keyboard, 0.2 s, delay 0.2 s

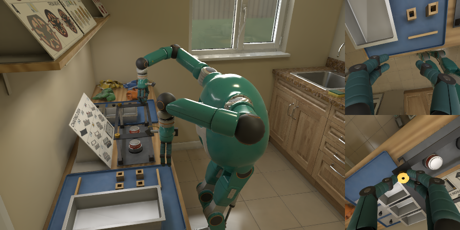R -184 589 1436, 0 100 -1, -37 -1 -93, 16, tips 0 -17 145, 12 17 146, -12 14 146. L -27 576 811, 0 100 -1, 10 1 100, 57, tips 0 38 145, 12 -37 147, -12 -37 147. Base. Camera 775, -1 43 90, 100 1 0

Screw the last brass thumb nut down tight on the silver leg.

R> q11 z8 thumb 0 -3 0 index 0 3 0 middle 0 3 0
